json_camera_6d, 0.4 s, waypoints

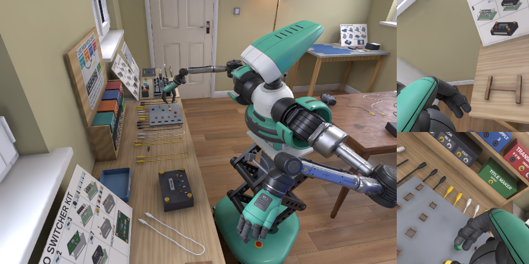R -195 -208 1646, -1 85 53, -98 10 -17, 22, tips 15 28 125, 24 65 126, 6 65 126, -10 40 66, -21 39 59. L 144 279 679, -2 85 53, 71 -37 60, 25, tips 15 -27 125, 24 -67 126, 6 -67 126, -10 -41 66, -21 -39 60. Base. Camera 805, 1 -84 -54
{"right": {"position": [-0.195, -0.208, 1.646], "rotation": [0.197, 0.525, -0.828, -0.980, 0.099, -0.170], "gripper": 0.022, "thumb": [0.015, 0.028, 0.125], "index": [0.024, 0.065, 0.126], "middle": [0.006, 0.065, 0.126], "ring": [-0.010, 0.040, 0.066], "little": [-0.021, 0.039, 0.059]}, "left": {"position": [0.144, 0.279, 0.679], "rotation": [-0.704, -0.390, 0.594, 0.710, -0.365, 0.602], "gripper": 0.025, "thumb": [0.015, -0.027, 0.125], "index": [0.024, -0.067, 0.126], "middle": [0.006, -0.067, 0.126], "ring": [-0.010, -0.041, 0.066], "little": [-0.021, -0.039, 0.060]}, "base": [0.000, 0.000, 0.000]}

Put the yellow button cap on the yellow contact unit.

{"right": {"position": [-0.197, -0.183, 1.683], "rotation": [0.177, 0.533, -0.827, -0.984, 0.086, -0.155], "gripper": 0.021, "thumb": [0.015, 0.029, 0.124], "index": [0.024, 0.065, 0.126], "middle": [0.006, 0.066, 0.125], "ring": [-0.010, 0.040, 0.066], "little": [-0.021, 0.039, 0.060]}, "left": {"position": [0.144, 0.279, 0.679], "rotation": [-0.704, -0.389, 0.594, 0.710, -0.365, 0.602], "gripper": 0.025, "thumb": [0.014, -0.027, 0.124], "index": [0.024, -0.067, 0.126], "middle": [0.006, -0.067, 0.126], "ring": [-0.010, -0.041, 0.065], "little": [-0.021, -0.039, 0.060]}, "base": [0.000, 0.000, 0.000]}
